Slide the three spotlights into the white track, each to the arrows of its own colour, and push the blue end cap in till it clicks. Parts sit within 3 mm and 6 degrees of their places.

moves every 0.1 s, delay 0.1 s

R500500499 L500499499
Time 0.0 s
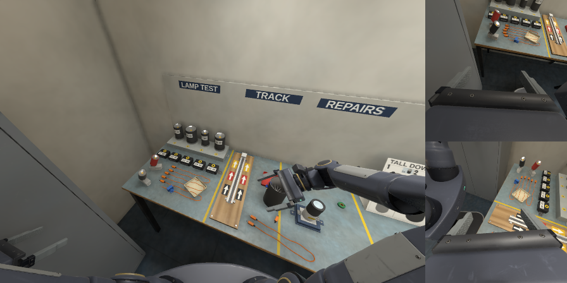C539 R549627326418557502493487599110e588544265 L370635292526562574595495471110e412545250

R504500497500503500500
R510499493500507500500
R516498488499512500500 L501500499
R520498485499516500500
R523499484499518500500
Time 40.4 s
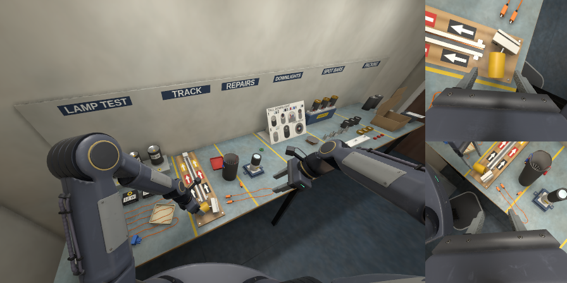C539 R563620332454587521537497593055e581540249 L484676336535592517558493419082e438553300

R520486495503518505500
R520486496503518505500
R520487496503518505500
R520487496503518505500
R521486496504518505500
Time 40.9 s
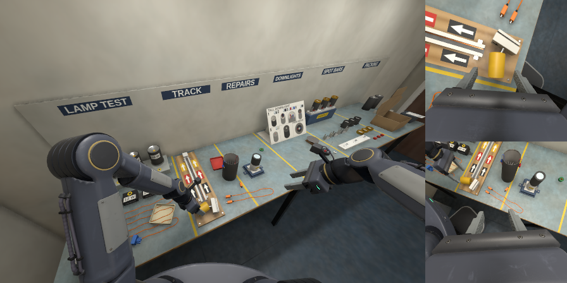C539 R574613331457581540566498575055e582541236 L484676337535592517558493419082e438553300

R521486496504518504500
R521486495504519504500
R521486496505519503500
R522486496505518503500
R522487495505518503500
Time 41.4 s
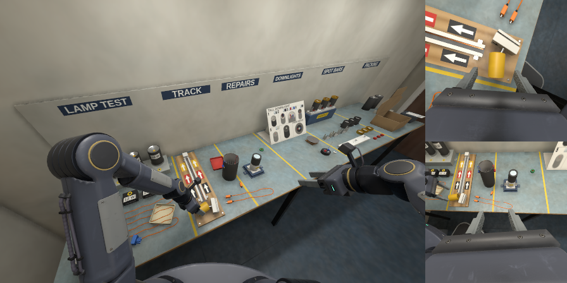C539 R586606329468574560588499548055e580544223 L484676337535592517558493419082e438553300

R521487495505517502500
R518488496505515502500
R513491497504511501500
R508494497502507500500
R505497498501504500500
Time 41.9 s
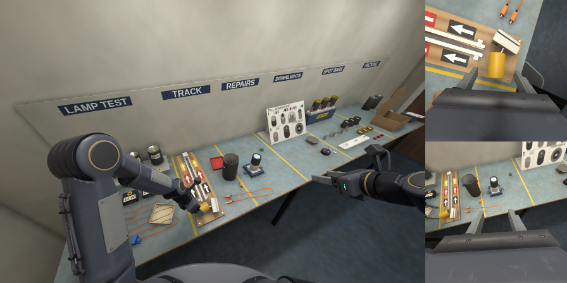C539 R595601328482568571597500525055e575546215 L484676337535592517558493419082e438553300

hold
R500499499500501500500
hold
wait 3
L500499498
hold
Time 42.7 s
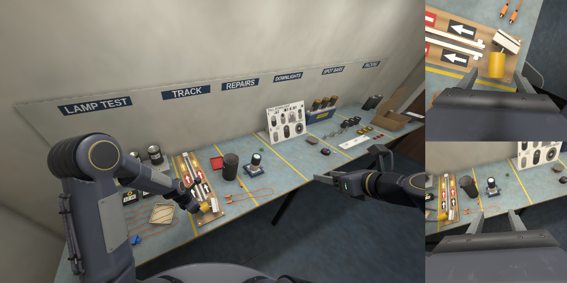C539 R597600327485567572598500521055e574546215 L484676337535592517558493419082e438553300

hold
hold
L501504500500499497500
L503509501500499493500
L503512501501498490500
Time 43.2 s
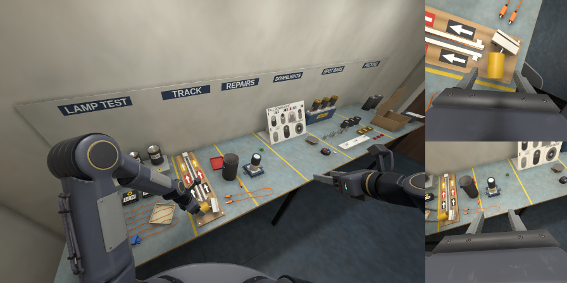C539 R597600327485567572598500521055e574546215 L484677337537591517558491419082e437553301

L502511501501497488483
L504513501501497487500
L506514502501498489500
L507513503501499493500
L508512502
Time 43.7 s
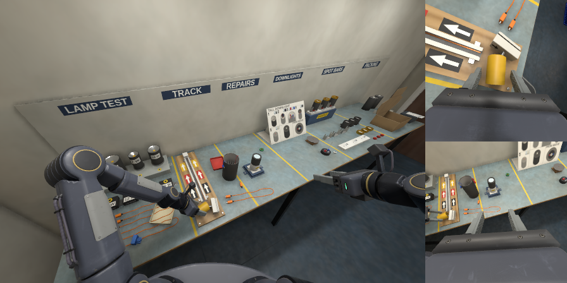C539 R597600327485567572598500521055e574546215 L487684338554582520559480421065e415570308

L506508501
L504505500
hold
hold
L500500499500500500460
L500500499500500500460
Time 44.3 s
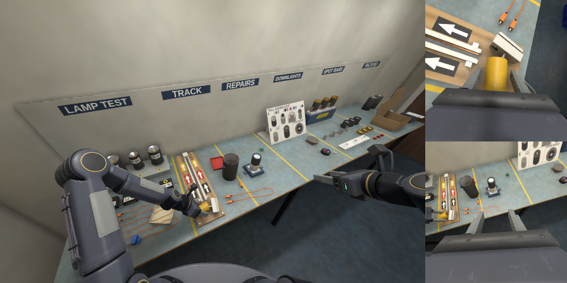C539 R597600327485567572598500521055e574546215 L489688339555581520559480421065e414577312

L500500499500500500460
L500500499500500500460
L500499499500500500460
L500499499500500500490
L500494500500500500490
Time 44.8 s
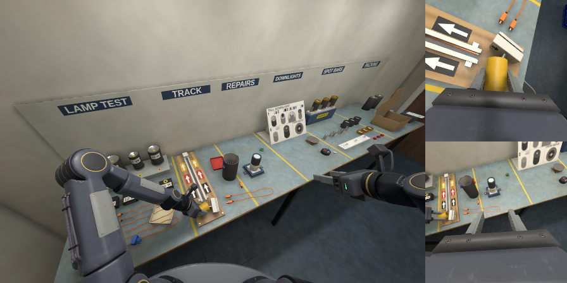C539 R597600327485567572598500521055e574546215 L489688339555581520559480421045e414577312

L500485500500500500490
L500478499
L500476498
L500480499
L499486499
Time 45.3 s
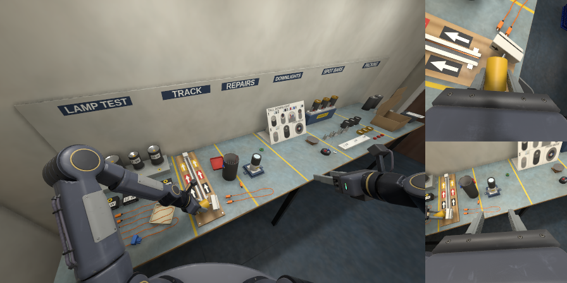C539 R597600327485567572598500521055e574546215 L489679339554581520559480421045e416569308

L500492499
hold
hold
hold
L499498499500504502500
L499498498500509504500
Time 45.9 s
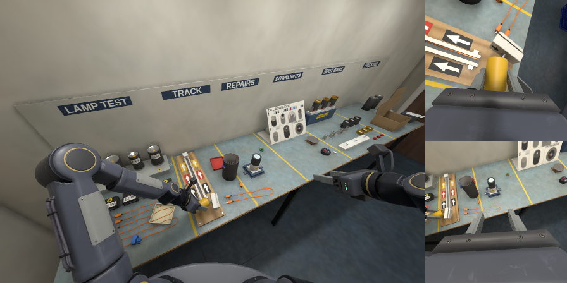C539 R597600327485567572598500521055e574546215 L489676339554581520559480422045e417565305

L499497497499513507500
L498496497499515508500
L498496497500516509500
L498496497501517509500
L498496498502517509500
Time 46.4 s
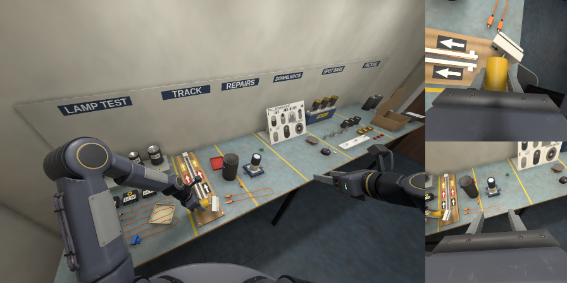C539 R597600327485567572598500521055e574546215 L489675338547588507541485410045e428559304

L498496498502517509500
L498496498502517509500
L499496498503517508500e514496499
L499496498503517508500e512496499
L498496499504516508500
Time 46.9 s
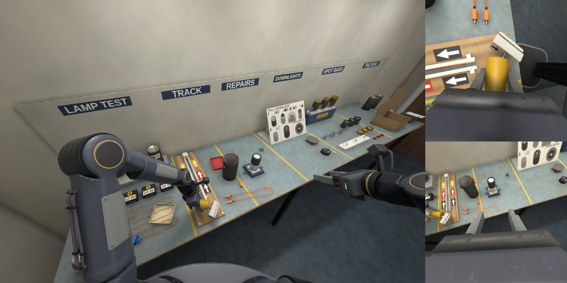C539 R597600327485567572598500521055e574546215 L488674337532595498512493401045e438555303

L498496500504516508500
L499496499505517507500
L499495499505517507500
L499495500506517507500
L500495501506516506500
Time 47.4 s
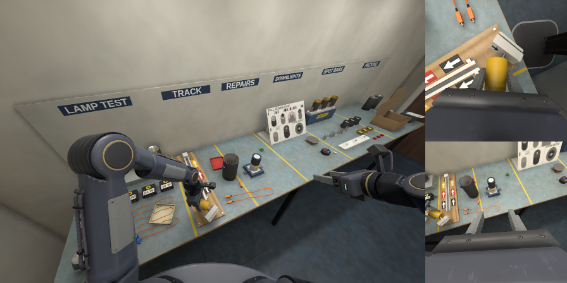C539 R597601327485567572598500521055e574546215 L487672337517598498481501402045e446553302

L500496500507516506500
L499496500507517506500
L500496501507517505500
L500495501507516505500
L501495501508516504500
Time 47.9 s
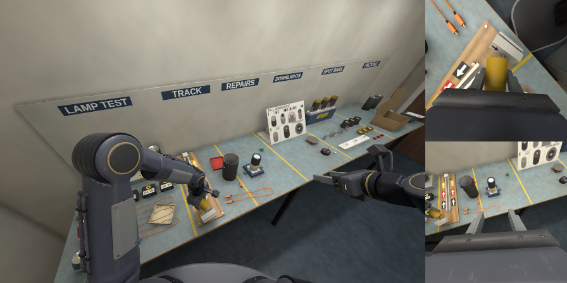C539 R597601327485567572598500521055e574546215 L487670338506600506451509413045e451550299

L502495501509517504500
L501496501509517503500
L502495501509517503500
L502495501508516502500
L503495502509517502500
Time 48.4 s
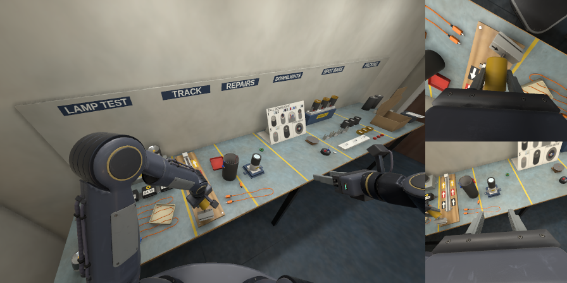C539 R597600327485567572598500521055e574546215 L488668339503598521426516434045e455547294

L502496502509517501500e503496492
L503496501509517500500e503496492
L503495501509516500500e506496490
L504495501509516500500
L504496501509517499500
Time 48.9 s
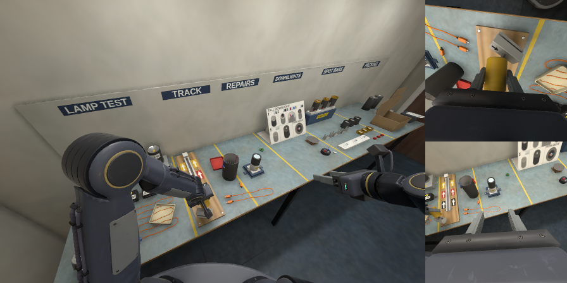C539 R597600327485567572598500521055e574546215 L490666340510593535410523463045e458545289

L505497502509517498500
L505498501509516498500
L505499501509516498500
L504499502509517497500
L503500502508517496500
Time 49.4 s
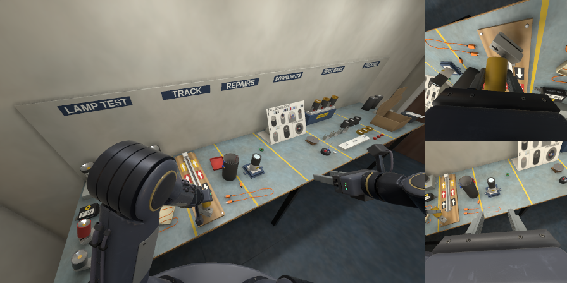C539 R597600327485567572598500521055e574546215 L493665341525586544404529497045e476545281

L503501502508517495500
L502502501508517495500
L502502500508516495500
L502501499507516494500
L502501499506517493500e495512525
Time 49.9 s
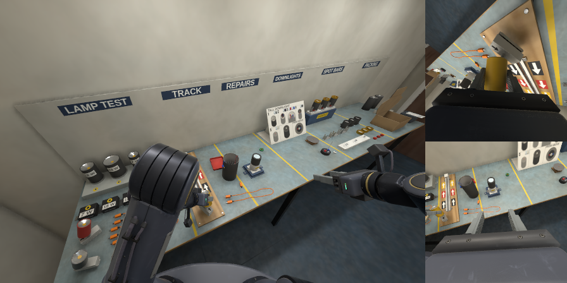C539 R597600327485567572598500521055e574546215 L495666342546576545412535531045e482550288

L502501499506517493500
L502502499506516493500
L502501499505514494500
L501500498504512495500
L500499498502508496500
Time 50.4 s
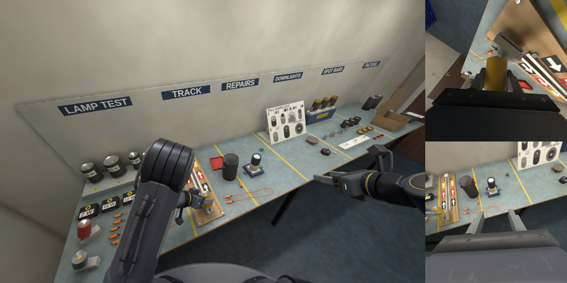C539 R597601327485567572598500521055e574546215 L496668342566565536429539559045e478557300

L500499499501504497500
L499500499501502499500
hold
L499499499500500500500
hold
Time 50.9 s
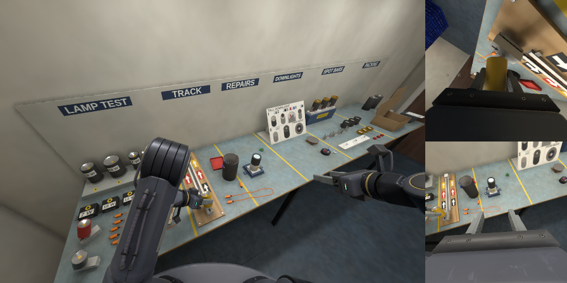C539 R597601327485567572598500521055e574546215 L497668342572562532436540566045e476559304

L500500499
L499505500
L498509502500501501500
L497509504
L497506505
L495502508e502506504
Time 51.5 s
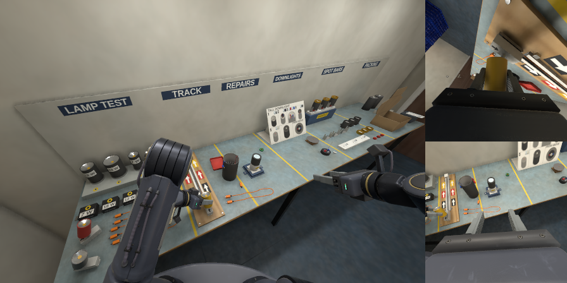C539 R597601327485567572598500521055e574546215 L496671343572563531437540566045e476562307

L493500511e500505504
L493500512
L493500513
L494500511
L495500508
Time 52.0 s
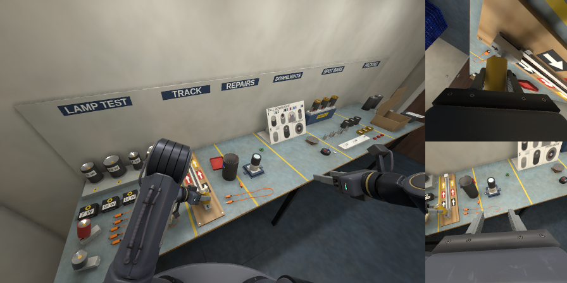C539 R597600327485567572598500521055e574546215 L494672349572562531437540566045e475564309

L496500505
L497499503
hold
hold
hold
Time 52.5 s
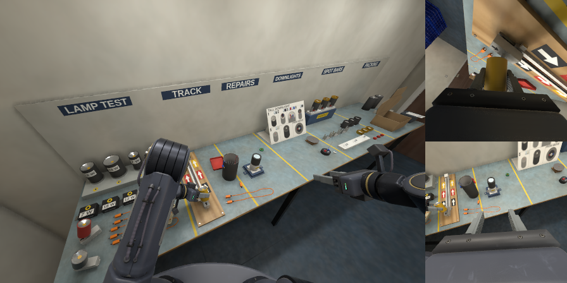C539 R597600327485567572598500521055e574546215 L492671352572562531436540566045e474564310

L495499510
L489499522
L484500534e493512513
L481500539e493516515
L480500542500500500500e490518516
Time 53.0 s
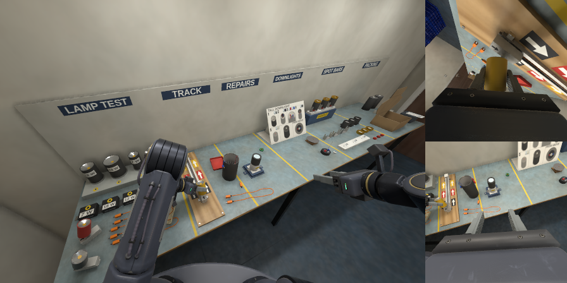C539 R597600327485567572598500521055e574546215 L487671363572562531437540566045e472567313

L480500543e488519517
L479500543e488520517
L480500542
L479500543
L480500543
